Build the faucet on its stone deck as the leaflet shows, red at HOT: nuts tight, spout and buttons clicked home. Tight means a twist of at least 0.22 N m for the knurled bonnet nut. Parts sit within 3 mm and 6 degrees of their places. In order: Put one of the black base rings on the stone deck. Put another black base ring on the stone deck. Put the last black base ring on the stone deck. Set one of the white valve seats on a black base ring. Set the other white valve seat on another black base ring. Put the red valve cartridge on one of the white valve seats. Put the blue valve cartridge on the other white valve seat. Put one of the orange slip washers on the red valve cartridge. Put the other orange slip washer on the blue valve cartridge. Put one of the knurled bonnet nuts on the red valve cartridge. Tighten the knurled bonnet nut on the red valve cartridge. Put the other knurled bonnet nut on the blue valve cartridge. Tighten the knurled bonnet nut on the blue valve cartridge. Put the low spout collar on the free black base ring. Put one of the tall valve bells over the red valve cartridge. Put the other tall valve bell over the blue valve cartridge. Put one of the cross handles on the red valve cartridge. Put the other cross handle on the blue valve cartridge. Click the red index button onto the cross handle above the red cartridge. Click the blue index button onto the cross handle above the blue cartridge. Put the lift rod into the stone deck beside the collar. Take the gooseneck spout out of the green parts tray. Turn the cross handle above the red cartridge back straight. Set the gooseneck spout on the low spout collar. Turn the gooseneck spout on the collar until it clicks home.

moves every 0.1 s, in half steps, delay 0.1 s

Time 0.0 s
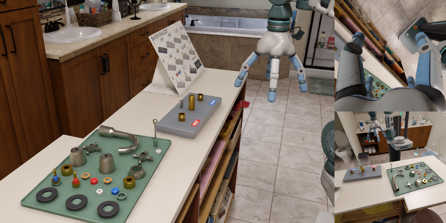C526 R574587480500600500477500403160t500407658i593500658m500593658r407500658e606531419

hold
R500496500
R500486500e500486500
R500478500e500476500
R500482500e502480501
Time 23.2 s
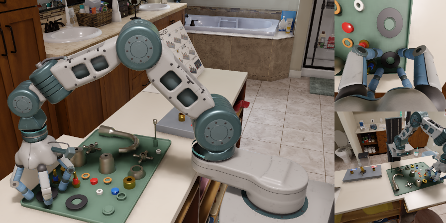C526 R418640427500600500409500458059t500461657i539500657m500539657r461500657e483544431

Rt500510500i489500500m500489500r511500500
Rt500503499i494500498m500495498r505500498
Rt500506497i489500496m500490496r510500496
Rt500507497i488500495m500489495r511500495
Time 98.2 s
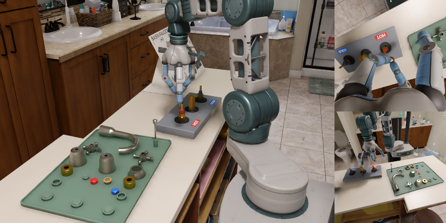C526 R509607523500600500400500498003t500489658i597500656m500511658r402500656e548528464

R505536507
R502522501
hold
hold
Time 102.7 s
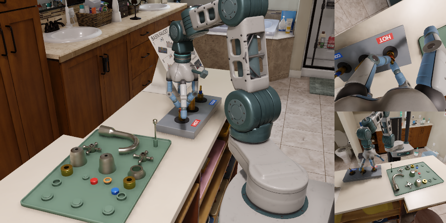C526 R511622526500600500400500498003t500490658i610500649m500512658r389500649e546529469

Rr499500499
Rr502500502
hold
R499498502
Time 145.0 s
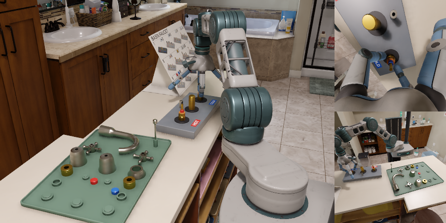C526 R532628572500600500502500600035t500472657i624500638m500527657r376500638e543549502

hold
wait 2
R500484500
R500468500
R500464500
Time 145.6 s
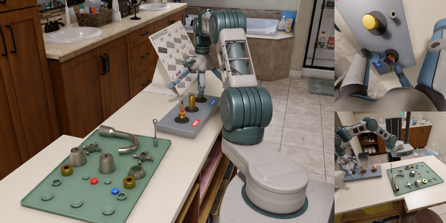C526 R532626572500600500502500600036t500472657i624500638m500528657r376500638e543549501

R500470500
R500482500
R500492500
hold
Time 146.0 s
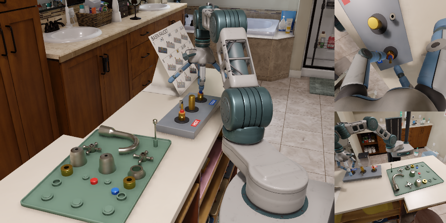C526 R532620572500600500501500600036t500472657i624500638m500528657r376500638e543548501

hold
hold
Rt500491503i496500503m500509503r504500503
Rt500469507i486500511m500531507r513500511
Rt500449504i476500516m500550504r523500516
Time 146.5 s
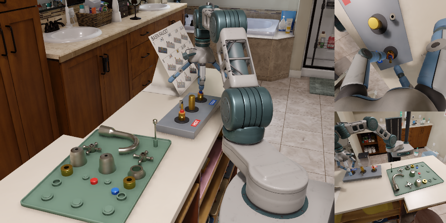C526 R532620572500600500502500600039t500471658i623500638m500529657r377500639e543549501

Rt500447498i474500517m500552499r526500516
Rt500463494i480500511m500541494
Rt500481494r511500505
hold
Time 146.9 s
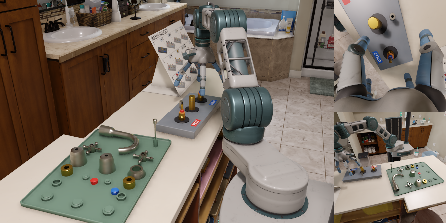C526 R532620572500600500502500600149t500414660i598500656m500582661r402500656e543549501

hold
R496484495t500505500i494500500m500495499r507500500
R489468487t500513500i488500500m500489500r513500500
R469460468500490500500i488500500m500489500
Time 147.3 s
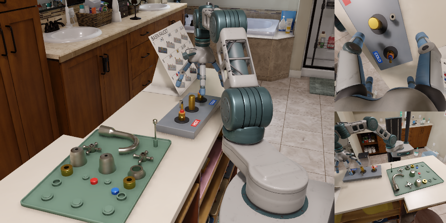C526 R532619572500600500502500600160t500408657i592500658m500592658r407500658e543548501

R449464446500478500500t500511500i489500500m500489500r511500500
R432476428500470500500t500512500i489500500m500489500r511500500
R425488419500466500500t500512500i489500500m500489500r511500500
R421498418498464499500t500511500i489500500m500489500r511500500e475464439
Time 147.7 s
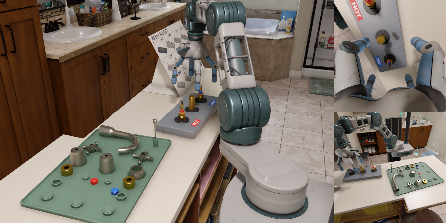C526 R523612561500600500488500599135t500423658i578500658m500578658r422500658e539541491

R421504418498464499500t500511500i489500500m500489500r511500500e480472444
R426506418498462499500t500512500i489500500m500489500r511500500
R425506419497460501500t500512500i489500500m500489500r511500500
R426504422499460502500t500512500i489500500m500489500r511500500
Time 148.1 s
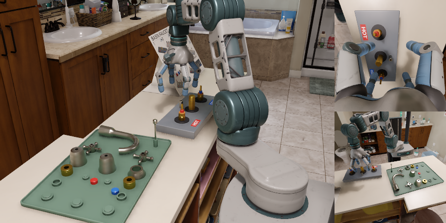C526 R506612543500600500461500592108t500438658i565500658m500565658r435500658e534534478

R428504426500462500500t500512500i489500500m500489500r511500500
R432504428500462500500t500512500i489500500m500488500r512500500
R434506429498460499500t500512500i488500500m500488500r512500500
R436506432497460501500t500512500i488500500m500488500r512500500
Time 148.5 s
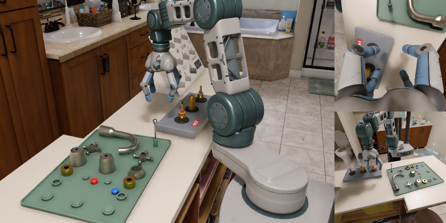C526 R491613527500600501436499577080t500453658i553500658m500552658r447500658e530531468

R436504432497462501500t500512500i487500500m500487500r513500500
R436504432500462500500t500506500i487500500m500487500r513500500
R436504432500462500500i497500499m500497499r503500499
R436504432500460500500t500506499i493500498m500493498r507500498
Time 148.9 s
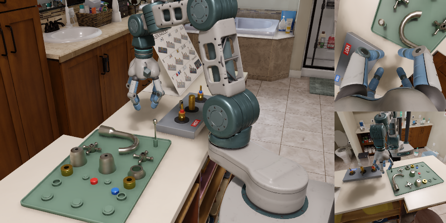C526 R477614512500600500417500555052t500467658i539500658m500538658r462500658e525530462

R438506433500460500500t500502500i495500500m500496500r505500500
R436506432499462502500t500503499i494500499m500494499r506500499
R433504430497462501500t500504498i490500497m500490497r509500497
R432504428500460500500t500499500i499500500m500499500r501500500
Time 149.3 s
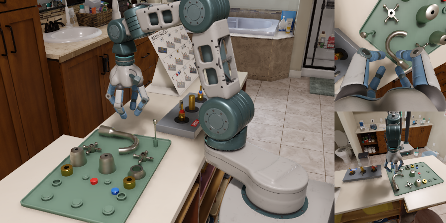C526 R464616497500600500404500529043t500470657i532500657m500532657r468500657e520530456

R428506426500460500500r499500501
R426506422500462500500m500504502
R424506421500462500500
R423508419499462502500
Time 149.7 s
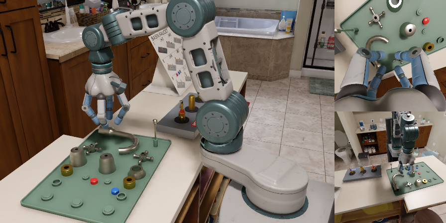C526 R449617481501600500400501500042t500469657i530500657m500530657r469500657e511532452

R423510419499462502500
R426520422499466502500
R431532425500468500500
R443546440500472500500
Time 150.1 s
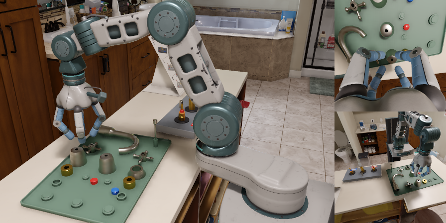C526 R433619464500600500404500473043t500469657i531500657m500531657r469500657e500535446

R461554459501480503500
R479550480501490503500
R493540492499496502500
R499524497
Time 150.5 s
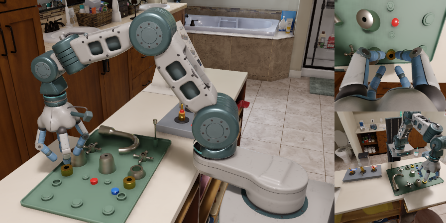C526 R424630454500600500409501458043t500469657i531500657m500531657r469500657e490540442

R500510500
hold
hold
R501500503
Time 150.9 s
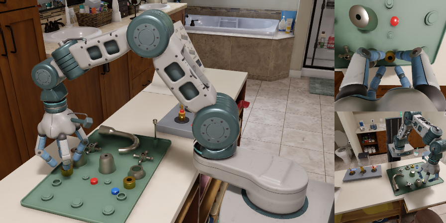C526 R423633453500600500409500458043t500469657i531500657m500531657r469500657e489540442

hold
hold
hold
R500510500500496500500
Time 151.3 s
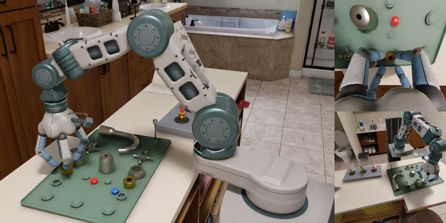C526 R423633454500600500409500458043t500469657i531500657m500531657r469500657e489540442

R500520500500490500500
R500530500500490500500
R500532500500492500500
R500526500
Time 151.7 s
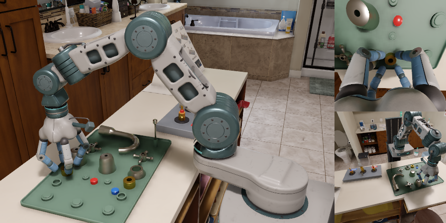C526 R423638454500600500412500453043t500469657i531500657m500531657r469500657e488542443

R500518500
R500508500
hold
hold
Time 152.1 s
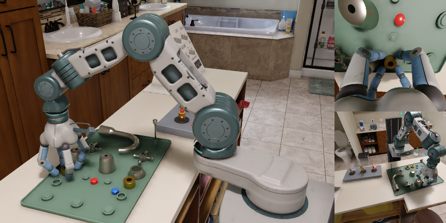C526 R423641454500600500412500452043t500469657i531500657m500531657r469500657e487543443

Rt500505500i495500500m500495500r505500500
Ri491500500
Ri496500500m500495500
Rt500505500i496500500m500495500r505500500
Rt500505500i502500500m500495500r505500500
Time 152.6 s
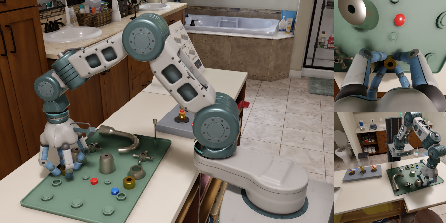C526 R423641454500600500412500452034t500474657i525500657m500526657r473500657e487543443

hold
Rt500504498i492500497m500493497r506500497
Rt500507496i485500494m500486493r512500494
Rt500509494i482500492m500483491r515500492
Rt500509495i485500493
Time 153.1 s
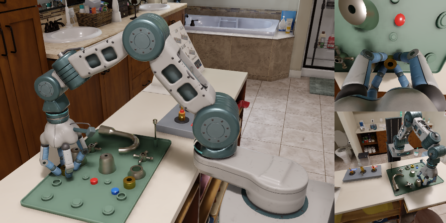C526 R423641454500600500412500452028t500476657i524500657m500524657r477500657e487543443

Rt500510496i485500493r515500493
Rm500484492
Rt500510496i484500493m500483492r515500493
R500496500i483500492m500483491r516500492
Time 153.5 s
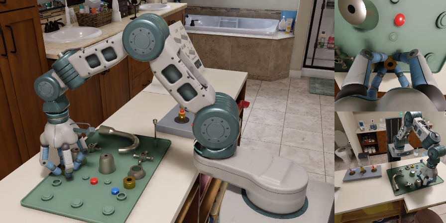C526 R423641454500600500412500452027t500477656i523500656m500523657r477500657e487543443

R500482500t500511495m500482491
R504464502i482500492r517500492
R514442512500496500500m500481490r517500491
R530428525500490500500t500512494i481500490m499480489r519500490
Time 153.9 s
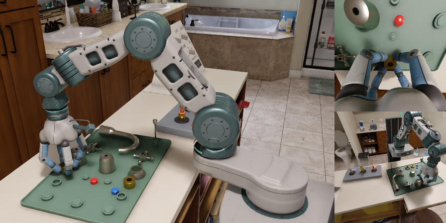C526 R424638454500600500412500452027t500477656i523500656m500523657r477500656e488542443

R554434544500486500500t500513493i479500489m499478488r521500489
R573452559500482500500m499478488
R584468567500480500500t500513494m499478488
R588478569501478498500m499478488
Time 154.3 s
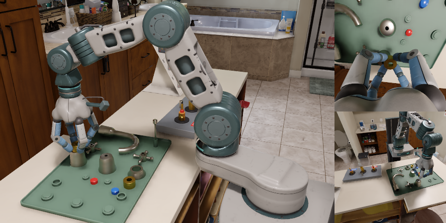C526 R434624462499600500418499443026t500477656i523500656m500523657r477500656e500535446

R590480570499476497500
R588480569499474497500
R587480571501474498500
R587480571500474500500
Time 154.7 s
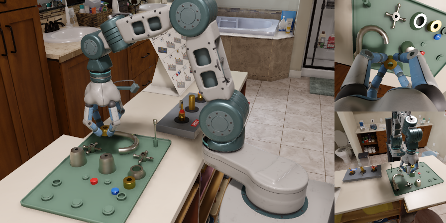C526 R453620478500600500429500430027t500477656i523500656m500523657r477500656e516531452

R588480569500474500500e567492527
R590480570501474498500
R587480571501474498500
R586480568498474499500
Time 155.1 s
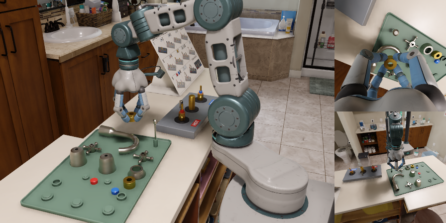C526 R471616493499600500444500417027t500477656i523500656m500523657r477500656e531529457

R588480569498474499500m499478488
R589480572500476500500m499478488
R587480571503478499500m499478488
R584482567501478498500m498478488
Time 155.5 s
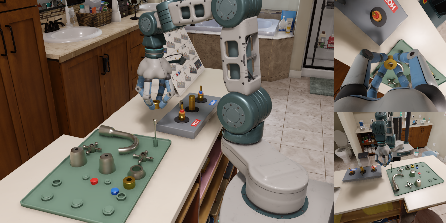C526 R490611508499600500461499408027t500477656i523500656m500523657r477500656e542528461

R578490562500482500500m498478488
R569500557500486500500m498478488
R551514541501490498500i478500489m498478488
R532524526501494498500m498478488
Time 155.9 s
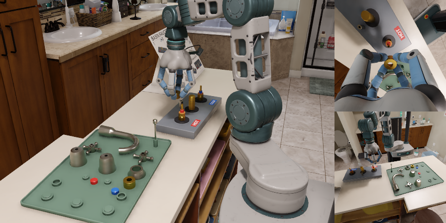C526 R507609522499600500474500403027t500477656i523500656m500523657r477500656e549528465

R514522512m498478488
R505512503m498478488
R501506498m498478488
Rm498478488
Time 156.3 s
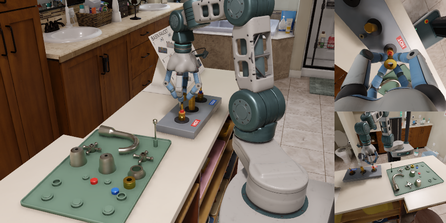C526 R511614526500600500477500403027t500477656i523500656m500523657r477500656e550529468

Rm498478488
Rm498478488
Rm498478488
Rm498478488
Rm498478488
Rm498478488
Ri478499489m498478488
Rt500512495i478499489m497478488
R500500500i478499489m497478488
R499510502i478499489m497478488
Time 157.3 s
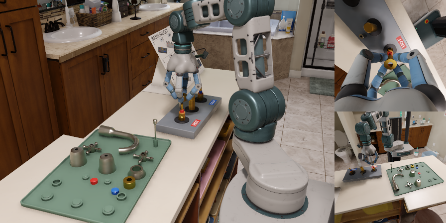C526 R511614526500600500477500403027t500477656i523500656m500523657r477500656e549529468

R501522503m497478487r520499489
R502526501500498500500m497478487r520499489
R500524500i478499489m497478488
R500530500m497478488r520499489
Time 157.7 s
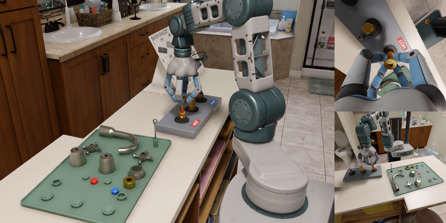C526 R511618526500600500477500403027t500477656i523500656m500523656r477500656e549529469

R500536500i478499488m497478488
R500536500i478499488m497478488
R500532500i478499488m497478488
R501526498i478499488m497478488
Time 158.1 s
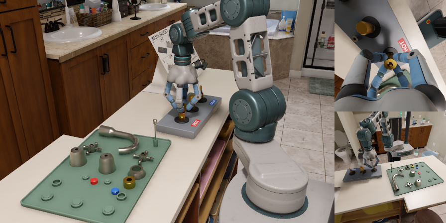C526 R511625526500600500477500403027t500477656i523500656m500523656r477500656e547530471

R501518498i479499489m497478488r520499489
R500518500i479499490m497479489r521499490
R500518500t500514493r521500489
hold
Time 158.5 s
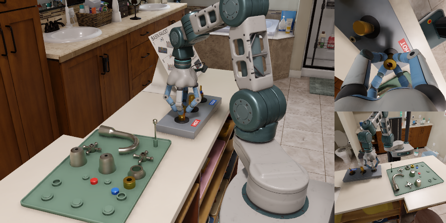C526 R511627526500600500477500403026t500477656i522500656m500522656r477500656e547530472

hold
R498518499
hold
hold
